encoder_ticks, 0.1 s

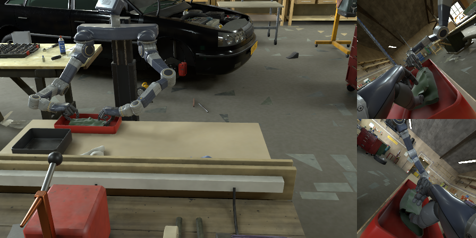R joints 40 48 -42 50 99 -101 -94, 510 -187 873, -3 54 -84, -4 84 55, 27, tips 15 26 125, 24 68 126, 6 68 126, -10 40 66, -22 39 60. L joints 29 66 -99 55 -21 59 75, 526 -12 864, -2 -61 -80, 3 80 -61, 17, tips 15 -24 125, 15 -69 125, 6 -43 74, -10 -40 66, -21 -39 60. Torso joints 559. Base. Camera 2356 537 1744, -90 -5 -43, -5 100 -1
2501,2595,1573,2622,3178,896,978,27,15,26,125,24,68,126,6,68,126,-10,40,66,-22,39,60,2380,2802,920,2670,1804,2716,2903,17,15,-24,125,15,-69,125,6,-43,74,-10,-40,66,-21,-39,60,559,0,0,2048

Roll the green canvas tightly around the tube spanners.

2504,2596,1573,2627,3176,895,979,16,15,32,125,24,62,126,6,62,126,-10,41,66,-21,39,60,2383,2804,920,2671,1804,2718,2904,10,15,-30,125,14,-66,125,6,-43,75,-10,-40,66,-21,-39,60,559,0,0,2048
